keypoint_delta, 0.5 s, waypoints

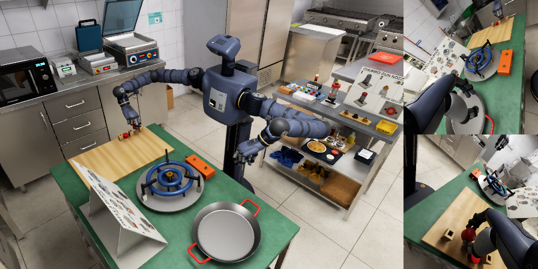R -394 880 1298, 0 100 0, 69 0 -73, 26, tips 15 26 124, 24 67 125, 6 67 125, -10 42 56, -22 42 51. L 193 720 799, -1 100 0, 100 1 -2, 27, tips 14 -26 124, 24 -67 125, 6 -68 125, -10 -40 66, -21 -40 59. Base. Camera 1819, 1 59 81, 100 -2 0

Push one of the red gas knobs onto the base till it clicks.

R554496462511500490486500507t503525492i498489497m500488496r500501499l500500500 L500500500496500500505500500t500500500m500500500r500500500l500500500 B500500500
